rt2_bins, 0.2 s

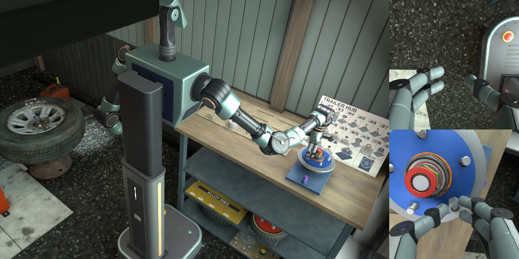R 464 -574 990, -8 -2 -100, -95 -30 8, 14, tips 0 -17 145, 12 14 147, -12 15 147. L 105 330 594, -2 12 -99, -8 -99 -12, 30, tips 0 24 145, 12 -23 147, -12 -23 147. Base. Camera -843 -800 2028, 64 46 -62, 61 -79 6

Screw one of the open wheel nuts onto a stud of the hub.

0 128 129 129 128 128 207 214 128 126 128 128 129 128 128 130 128 128 128 128 128 128 128 195 128 128 128 128 128 128 128 128 128 128 128 128
